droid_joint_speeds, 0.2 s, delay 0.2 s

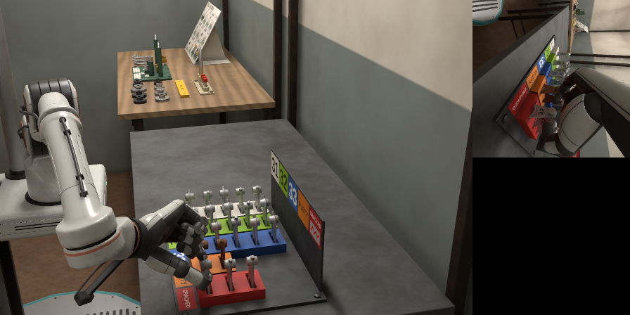R joints 78 57 52 -78 -134 45, 401 -571 72, 79 0 -62, 3 100 4, 28, tips 23 32 157, 23 100 157, 9 63 96, -14 59 84, -31 58 76. Torso joints 391. Base. Camera 290 -1461 665, 17 91 -38, 98 -20 -2

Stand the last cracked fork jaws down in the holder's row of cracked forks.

[0.14, -0.19, -0.13, 0.55, -0.67, 0.69, 0.78, 0.000, 0.000, 0.000, 0.000, 0.000, 0.000, 0.001, -0.001, 0.005, 0.000, 0.001, 0.010, -0.002, 0.001, 0.006, 0.000, 0.000, 0.000, 0.00]
